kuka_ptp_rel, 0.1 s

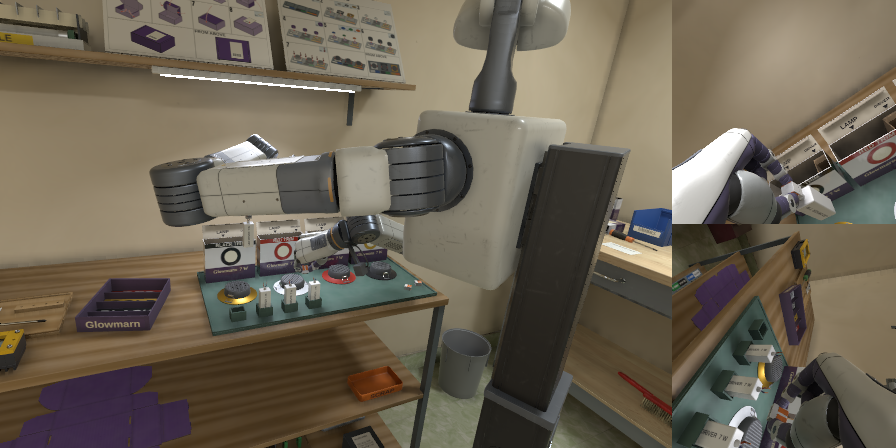R joints 29 16 -69 121 -11 -87 3, 445 20 136, 54 -36 -76, 55 83 0, 4, tips 15 33 124, 16 60 126, 7 45 63, -10 43 56, -22 42 51. L joints 78 31 -80 95 48 -61 49, 646 49 252, 13 -5 -99, -92 36 -14, 0, tips 14 -36 124, 16 -57 125, 7 -45 63, -10 -42 56, -22 -42 51. Torso joints 790. Camera -190 697 564, 60 -74 -31, -76 -64 7

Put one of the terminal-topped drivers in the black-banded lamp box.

R: PTP_REL {A1 1.47, A2 -1.80, A3 -4.00, A4 -3.05, A5 -5.28, A6 0.78, A7 -0.34}
R: GRIP(0.0)
L: PTP_REL {A1 0.67, A2 -2.54, A3 0.10, A4 -3.74, A5 0.77, A6 0.44, A7 -1.28}
L: GRIP(0.4)
